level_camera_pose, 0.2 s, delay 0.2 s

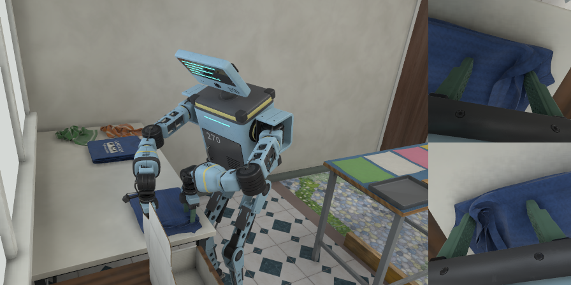R -234 935 1212, 0 100 0, -40 0 92, 70. L -60 934 1291, 0 100 1, 42 1 -91, 70. Base. Camera 1769, 2 40 91, 100 -6 0
R441734553500600500460500592070 L485733573500600501542501409070 B500500500

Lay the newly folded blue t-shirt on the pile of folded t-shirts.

R440734556 L483733576 B504512500
